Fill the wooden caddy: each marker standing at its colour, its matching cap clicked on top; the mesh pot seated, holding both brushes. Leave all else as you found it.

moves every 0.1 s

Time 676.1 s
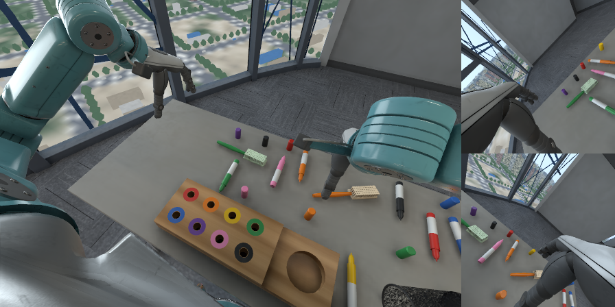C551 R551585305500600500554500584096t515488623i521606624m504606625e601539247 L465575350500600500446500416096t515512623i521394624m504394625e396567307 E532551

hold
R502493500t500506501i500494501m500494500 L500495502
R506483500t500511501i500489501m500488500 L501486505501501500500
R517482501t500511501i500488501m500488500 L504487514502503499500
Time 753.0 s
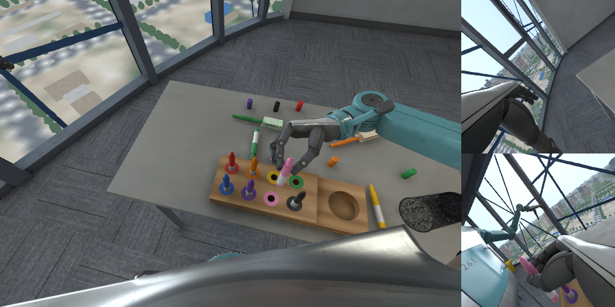C559 R526589293453517413412500547012t516533624i521560625m505560625e616568272 L375573332500599515500515401096t515512623i521394624m504394625e372563238 E490560

R500484500e491499490 L500484501e503480500
R500490501e489504489 L500491501499500500500e503484498
Re491507493 L500499500
R500501500499500500500
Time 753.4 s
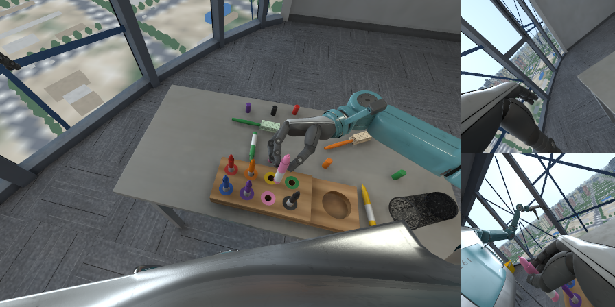C559 R526591296453517413412500547012t516533624i521560625m505560625e612576270 L375575335500599514500514401096t515512623i521394624m504394625e373564240 E490560

R500501500
hold
hold
R500499500 L500499500
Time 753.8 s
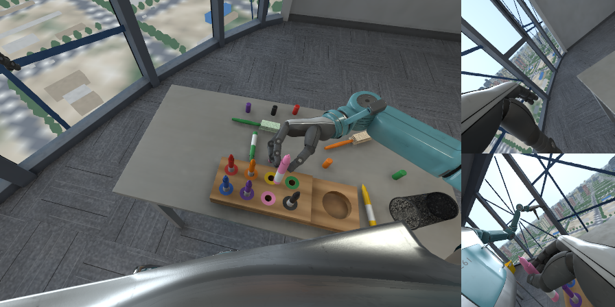C559 R526591296453516413412500547012t515533624i521560625m505560625e612577270 L375575334500599514500514401096t515512623i521394624m504394625e373564240 E490560

R500502500
R500521500
R500542500
R499551500
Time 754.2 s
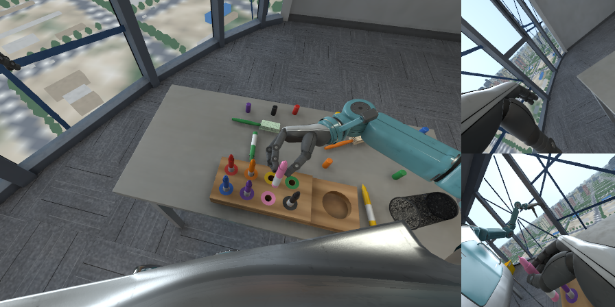C559 R526600296453516413412500548012t515533624i521560625m505560625e609580269 L375575334500599514500514401096t515512623i521394624m504394625e373564240 E490560

R499550499
R500540499
R500528500
R500515500
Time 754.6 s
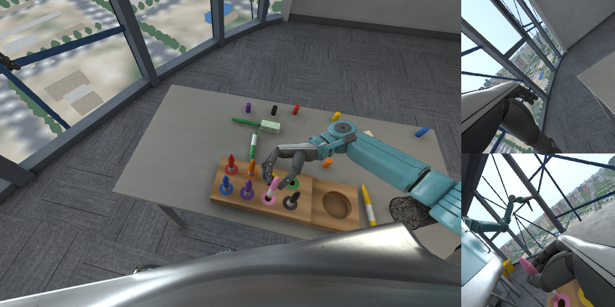C559 R526617296453516413412500547012t515533624i521560625m505560625e602587269 L375575334500599514500514401096t515512623i521394624m504394625e373564240 E490560

hold
hold
hold
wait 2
R500500501
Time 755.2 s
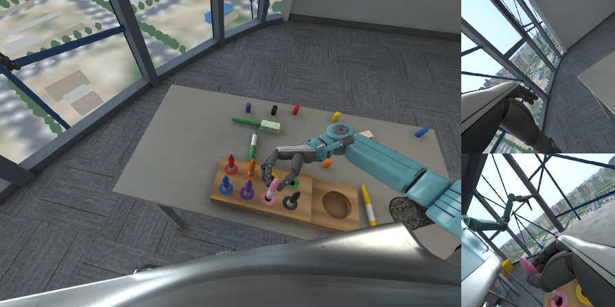C559 R526618296453516413412500547012t515533624i521560625m505560625e602588269 L375575334500599514500514401096t515512623i521394624m504394625e373564240 E490560

hold
hold
hold
R501502500500500501500
R501505500499500503500
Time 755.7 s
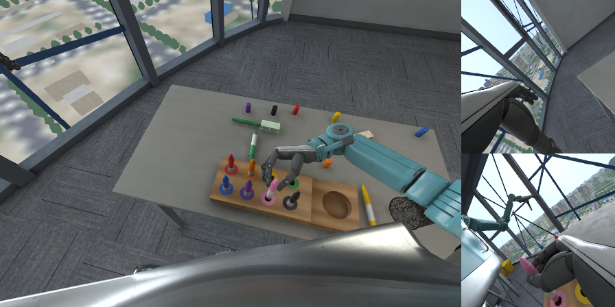C559 R526619296453516413412499547012t515533624i521560625m505560625e601588269 L375575334500599514500514401096t515512623i521394624m504394625e373564240 E490560

R501506500
R500506500
R500507500
R500508500
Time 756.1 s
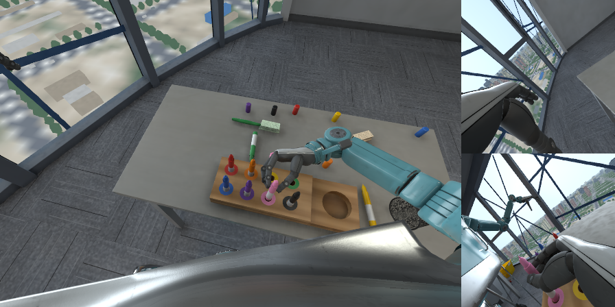C559 R526622296453514413412498547012t515533624i521560625m505560625e599589269 L375575334500599514500514401096t515512623i521394624m504394625e373564240 E490560

R500505500
hold
hold
R500507500
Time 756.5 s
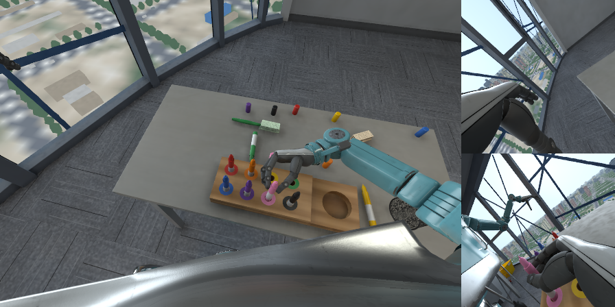C559 R526623296453514413412498547012t515533624i521560625m505560625e599590269 L375575334500599514500514401096t515512623i521394624m504394625e373564240 E490560

R500514500
R500516500
R500513500t500508498i500494499m500497499
R500508500t500503499i500498499m500499499
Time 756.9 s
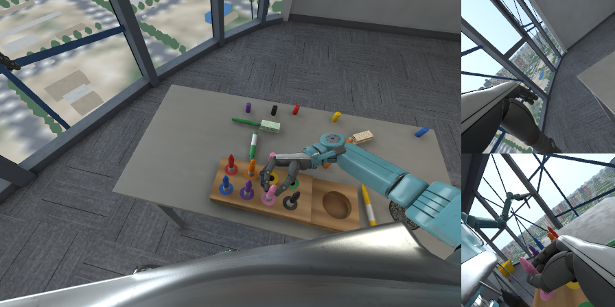C559 R526629296453514413412498547012t515533624i521560626m505561625e595592270 L375575334500599514500514401096t515512623i521394624m504394625e373564240 E490560

R500504500t500499500i500501500m500501500
Rt500499500m500501500e501498502
Rt500499500i500502500m500502500
Rt500498500i500503500m500503500
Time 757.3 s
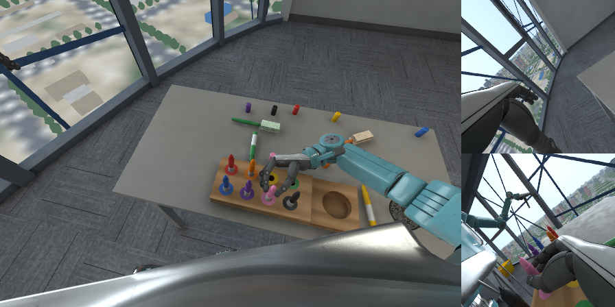C559 R526629296453514413412498547016t515531624i521562626m504563625e595591270 L375575334500599514500514401096t515512623i521394624m504394625e373564240 E490560

Rt500494500i500506500m500506500
Rt500493500i500507500m500506500
hold
hold
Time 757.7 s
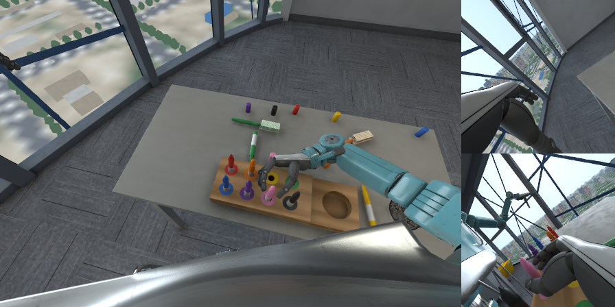C559 R526629296453514413412498547030t515525624i521569626m504569625e595591270 L375575334500599514500514401096t515512623i521394624m504394625e373564240 E490560

R503490506499501498500t500502500i500498500m500498501
R507481512499503496500
R509478514498507493500m500498500
R509481512496511489500
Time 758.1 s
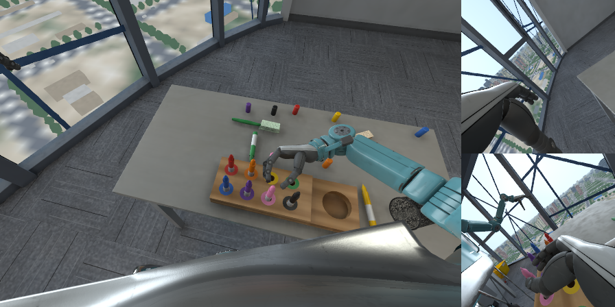C559 R528622300448516416416507553025t515527625i521567626m504567625e600588270 L375575334500599514500514401096t515512623i521394624m504394625e373564240 E490560

R511486509495512487500
R513491508495513486500
R516496507495513486500
R519500506495513487500
